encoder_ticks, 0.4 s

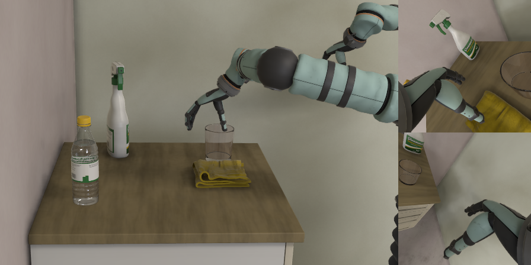R joints 112 40 -75 98 -139 105 -129, 503 11 246, 0 0 -100, 100 0 0, 81, tips 13 -10 103, 18 89 104, 3 90 105. L joints 95 76 -91 91 92 -89 114, 586 393 133, -1 0 -100, -69 -72 1, 80, tips 13 7 104, 18 -86 105, 3 -86 106. Torso joints 256. Camera -690 1369 627, 76 -57 -30, -59 -81 3
3326,2499,1194,3168,467,3242,579,81,13,-10,103,18,89,104,3,90,105,3128,2909,1017,3084,3095,1039,3345,80,13,7,104,18,-86,105,3,-86,106,256

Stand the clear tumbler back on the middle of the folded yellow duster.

3328,2499,1194,3169,468,3244,579,81,13,-10,103,18,89,104,3,90,105,3147,2793,1025,2995,3084,1098,3232,81,13,18,100,18,-96,100,3,-95,102,256
